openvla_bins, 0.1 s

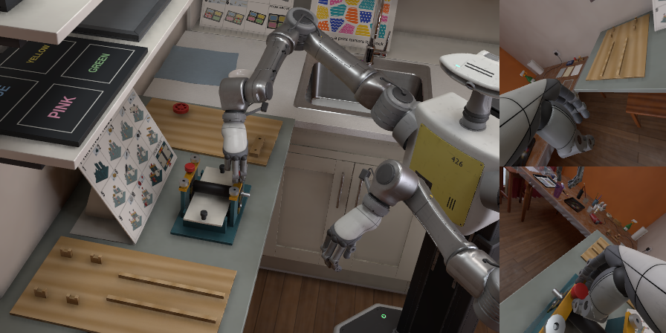R -33 21 1774, -5 79 62, 3 62 -79, 21, tips 16 32 133, 26 70 135, 7 69 134, -11 45 62. L 212 213 1489, -6 79 60, 84 -28 46, 30, tips 15 -28 134, 25 -74 135, 7 -73 135, -11 -74 131. Base. Camera 1235, 6 -80 -60

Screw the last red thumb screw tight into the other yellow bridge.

128 128 128 125 154 148 16 128 127 129 128 128 128 128 128 128 128 128 128 128 128 128 128 128 128 73 128 128 128 128 128 128 128 128 128 128 128 128 128 128 128
